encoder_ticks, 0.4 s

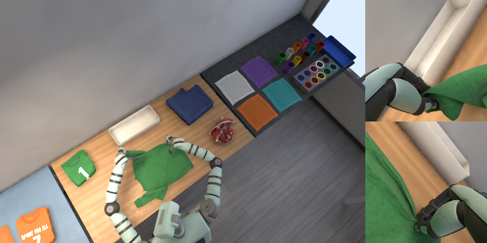R joints 86 66 -56 85 86 -73 54, 710 -259 793, 0 -1 -100, 99 15 0, 0, tips 12 29 104, 18 41 105, 3 42 106. L joints 111 38 -64 58 91 -82 58, 763 76 889, 1 0 -100, -98 19 -1, 0, tips 12 -31 105, 18 -41 105, 3 -39 106. Torso joints 82. Base. Camera 167 56 2662, 31 -24 -92, -50 -86 5
3029,2796,1409,3012,3025,1223,2658,0,12,29,104,18,41,105,3,42,106,3306,2485,1322,2707,3083,1112,2705,0,12,-31,105,18,-41,105,3,-39,106,82,0,0,2048

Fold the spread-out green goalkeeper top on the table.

3020,2807,1414,3032,3007,1237,2674,1,18,66,83,15,17,90,5,27,97,3332,2462,1326,2687,3101,1084,2713,0,18,-68,82,15,-17,90,5,-26,97,82,0,0,2048
